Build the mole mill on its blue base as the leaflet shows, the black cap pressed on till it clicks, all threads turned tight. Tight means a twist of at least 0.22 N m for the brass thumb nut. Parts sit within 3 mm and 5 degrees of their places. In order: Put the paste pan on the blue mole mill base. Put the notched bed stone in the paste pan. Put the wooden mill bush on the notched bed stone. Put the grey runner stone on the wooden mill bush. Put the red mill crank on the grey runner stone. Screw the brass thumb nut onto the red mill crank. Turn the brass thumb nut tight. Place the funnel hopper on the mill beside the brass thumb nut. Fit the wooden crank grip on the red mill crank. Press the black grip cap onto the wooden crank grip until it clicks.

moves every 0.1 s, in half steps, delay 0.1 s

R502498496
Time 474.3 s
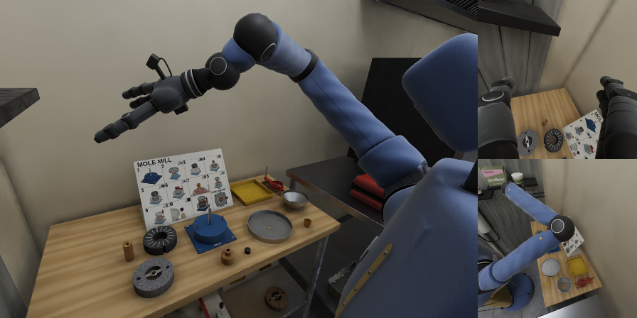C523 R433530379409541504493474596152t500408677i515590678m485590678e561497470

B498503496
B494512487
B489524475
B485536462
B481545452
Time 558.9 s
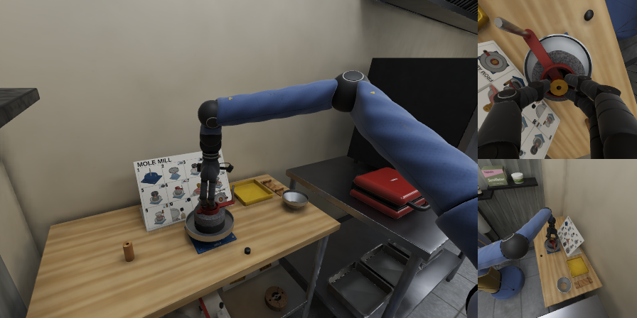C523 R479624435498600500474500403023t500477676i515522677m485523678e587515422

R498496494500600500500
R498496494500598500500
R498496494500598500500e495528510
R498496494500598500500
R496494494502598500500t500512496i500494498m500491497
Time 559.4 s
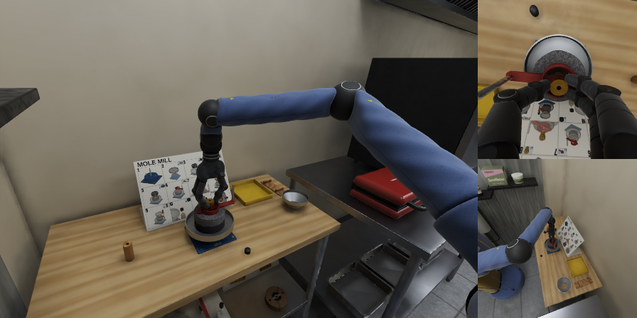C523 R479624434499600501412499453023t500477676i515522677m485523678e587521424

R496496496502596500500e490522507
R496496496500592500500e492506501
R496494496500590500500e494496496
R496496496502590500500e493488492
R496496496502586500500e494490494
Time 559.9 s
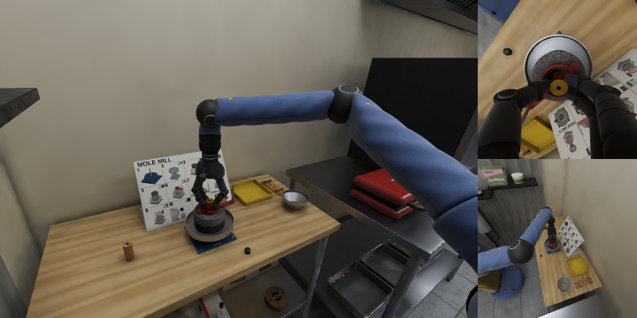C523 R479624434500600501410500544023t500477676i515522677m485523678e586523425

R498494496500572502500e495480490
R498496498500554502500e495472486
R498494498502528500500
hold
hold
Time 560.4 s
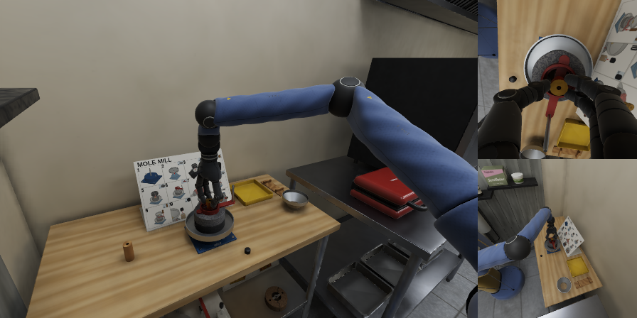C523 R478624433501600501435499576023t500477676i515522677m485523678e585518422

R498494498500500502500t500511496m500492497e496492496
R498492498500496502500t500505498i500498499m500496499e497484492
R500492498500476500500t500499500i500501500m500501500e497484492
R500492498500454500500t500498500i500502500m500502500e495486492
R500494500500426500500t500497500i500503500m500503500e497480490
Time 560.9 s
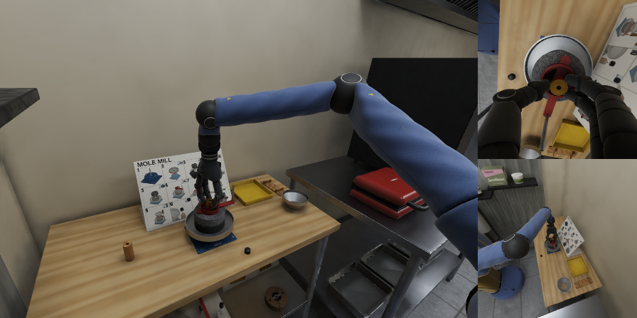C523 R478623434500600501423500564027t500475677i515524677m485524678e585514421

R500496498500406500500t500497500i500504500m500504500
R500498498500398500500t500494499i500505500m500506500e495476486
R500498498500398500500t500495500i500504501m500504500
R500496500500398500500i500503501e495472482
R498498500500396500500m500501500
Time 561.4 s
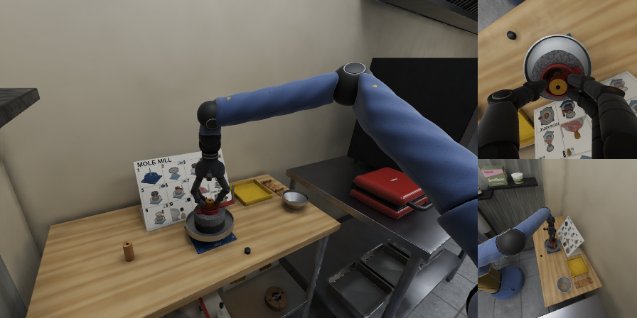C523 R479623434499600501402500479038t500469677i515529678m485530678e584506416

R498496498500396500500i500502500e490470479
R498498498500396500500i500501500
R498496498500398500500e488470477
R498498498500398500500
R498496498500396500500e482470471
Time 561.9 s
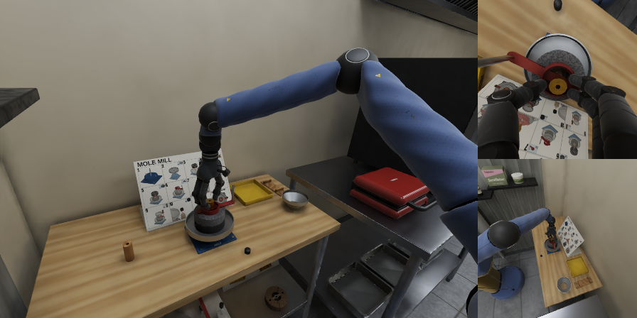C523 R478623434499600500460500408039t500468677i515530678m485530678e581497410

R498498498498394500500
R498496496500392500500e478468468
R498498496500392500500
R498496496500392500500e473470464
R498498496500392500500
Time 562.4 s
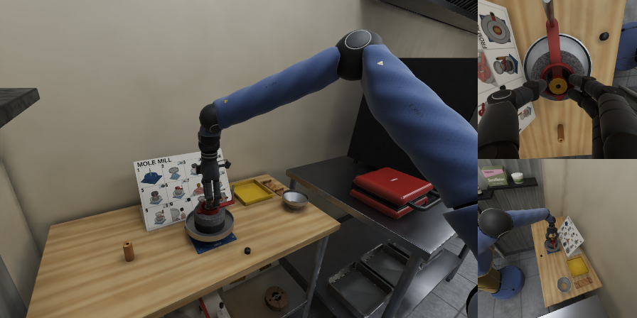C523 R478624434500600499546499411039t500468677i515530678m485530678e577490403

R498496496500392502500e471472462
R498496496498392502500
R500496496500394500500
R500498496500398500500e483494485
R500498494500400500500e494504500
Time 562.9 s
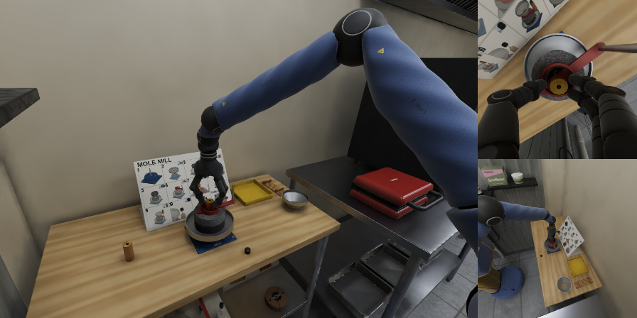C523 R477623434501600500600499499039t500468677i515530678m485530678e569481391

R502498496500400500500e498508506
R500498496500400500500e496506504
R500496496500402500500e496506502
R500496496500402500500e496506502
R502498496500402500500e496506502
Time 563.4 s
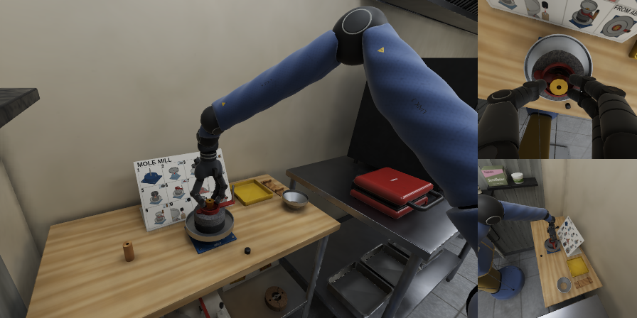C523 R478623434501600500562499578039t500468677i515530678m485530678e570481391

R502498496500402500500e496504504
R502498496500414500500e496506504
R500496496500432500500e496506504
R500496498500458500500
hold
